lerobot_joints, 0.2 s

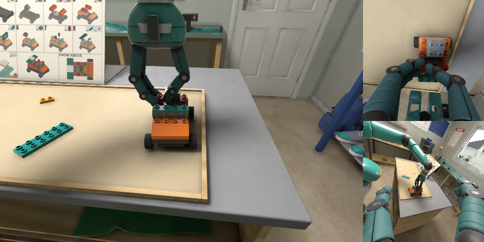R joints 11 56 53 139 124 -74 53, 290 -242 407, 45 86 -23, 84 -33 43, 126, tips 0 -75 146, 12 74 147, -12 74 147. L joints 97 41 -87 86 -84 78 -21, 489 73 85, -5 1 -100, 7 -100 -1, 4, tips 0 12 145, 12 -6 146, -12 -12 146. Torso joints 471. Base. Head 5 35. Camera 195 8 239, 81 7 -58, 9 -100 0
{"right_j1.pos": 10.8, "right_j2.pos": 56.3, "right_j3.pos": 52.7, "right_j4.pos": 138.5, "right_j5.pos": 123.8, "right_j6.pos": -73.6, "right_j7.pos": 52.6, "right_grip.pos": 100, "right_thumb_x.pos": 0.0, "right_thumb_y.pos": -74.9, "right_thumb_z.pos": 145.6, "right_index_x.pos": 11.5, "right_index_y.pos": 73.6, "right_index_z.pos": 146.7, "right_middle_x.pos": -11.5, "right_middle_y.pos": 73.6, "right_middle_z.pos": 146.7, "left_j1.pos": 96.5, "left_j2.pos": 40.7, "left_j3.pos": -86.6, "left_j4.pos": 86.3, "left_j5.pos": -84.4, "left_j6.pos": 77.6, "left_j7.pos": -21.4, "left_grip.pos": 3, "left_thumb_x.pos": 0.0, "left_thumb_y.pos": 12.0, "left_thumb_z.pos": 144.6, "left_index_x.pos": 11.5, "left_index_y.pos": -5.7, "left_index_z.pos": 145.6, "left_middle_x.pos": -11.5, "left_middle_y.pos": -11.6, "left_middle_z.pos": 145.9, "t1.pos": 471.3, "forward.pos": 0.0, "left.pos": 0.0, "turn_left.pos": 0.0, "pan.pos": 5.1, "tilt.pos": 35.5}

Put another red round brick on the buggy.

{"right_j1.pos": 10.8, "right_j2.pos": 56.3, "right_j3.pos": 52.7, "right_j4.pos": 138.5, "right_j5.pos": 123.8, "right_j6.pos": -73.7, "right_j7.pos": 52.6, "right_grip.pos": 100, "right_thumb_x.pos": 0.0, "right_thumb_y.pos": -74.9, "right_thumb_z.pos": 145.6, "right_index_x.pos": 11.5, "right_index_y.pos": 73.6, "right_index_z.pos": 146.8, "right_middle_x.pos": -11.5, "right_middle_y.pos": 73.6, "right_middle_z.pos": 146.8, "left_j1.pos": 96.1, "left_j2.pos": 41.3, "left_j3.pos": -86.5, "left_j4.pos": 87.1, "left_j5.pos": -84.9, "left_j6.pos": 76.6, "left_j7.pos": -21.2, "left_grip.pos": 0, "left_thumb_x.pos": 0.0, "left_thumb_y.pos": 6.6, "left_thumb_z.pos": 142.5, "left_index_x.pos": 11.5, "left_index_y.pos": -5.9, "left_index_z.pos": 145.6, "left_middle_x.pos": -11.5, "left_middle_y.pos": -1.6, "left_middle_z.pos": 141.9, "t1.pos": 471.3, "forward.pos": 0.1, "left.pos": 0.1, "turn_left.pos": 0.0, "pan.pos": 5.2, "tilt.pos": 35.4}
